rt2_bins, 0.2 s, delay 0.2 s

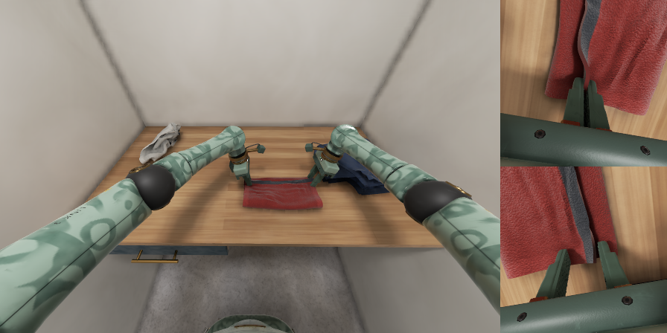R 590 -257 836, -8 27 -96, 100 0 -8, 36. L 581 4 836, -9 -26 -96, -100 0 10, 3. Base. Head 0 46. Camera 150 0 1368, 70 0 -72, 0 -100 0

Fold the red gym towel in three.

0 128 128 128 128 128 128 172 128 128 128 128 128 128 172 128 128 128 128 128
